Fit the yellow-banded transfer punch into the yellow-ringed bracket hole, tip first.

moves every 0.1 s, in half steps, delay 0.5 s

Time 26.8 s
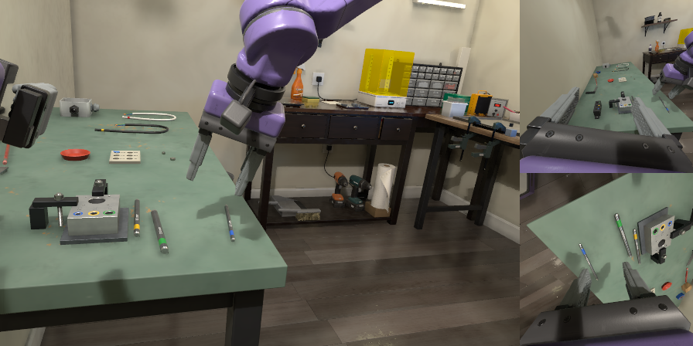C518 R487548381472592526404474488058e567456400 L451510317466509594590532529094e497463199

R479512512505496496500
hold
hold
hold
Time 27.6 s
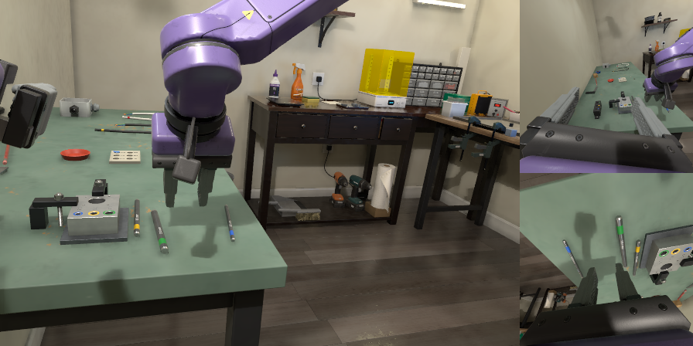C518 R477555382487589544404500471034e551462384 L451510317466510594590532529094e497463199

R426498554
R415504564
R410512568501500502494
R420524562501498502500
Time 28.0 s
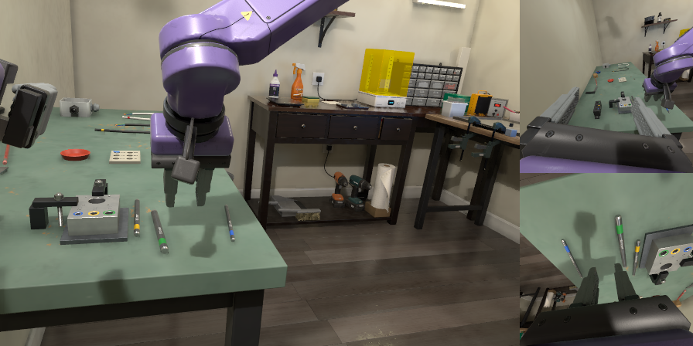C518 R476555383487589544404500471031e550462384 L451510317466509594590532529094e497463199

R436536552
R458542536
R476542521
R489532510
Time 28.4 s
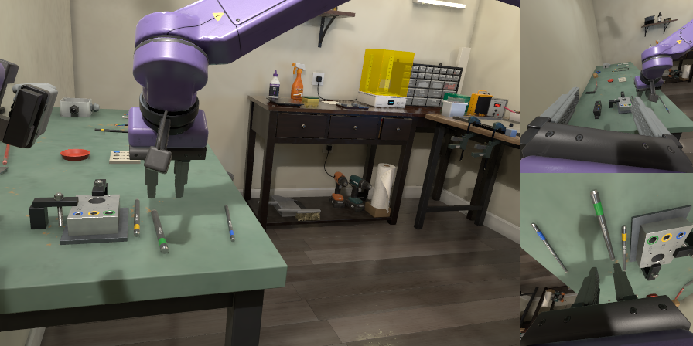C518 R467555390487589544404501471027e547468382 L451510317466509594590532529094e497463199

R497520503
R499510503
hold
hold
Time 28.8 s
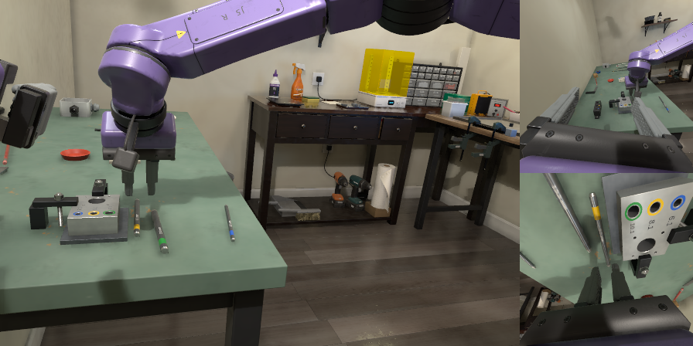C518 R456560399487589543404501471021e542482377 L451510317466510594590532529094e497463199

R500500500500500500478
hold
hold
hold
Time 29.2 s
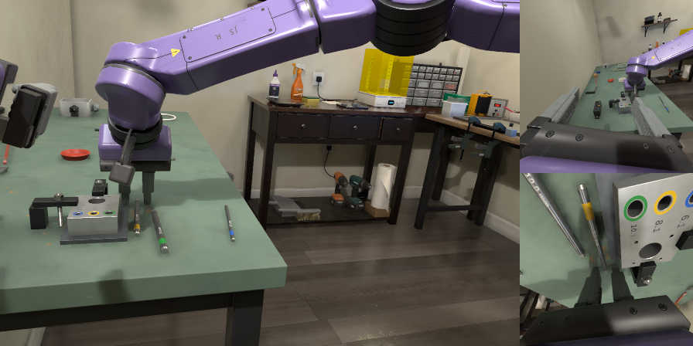C518 R454564400487589544404500471021e541487375 L451510317466509594590532529094e497463199

hold
R500496500
R500492500
R502482499
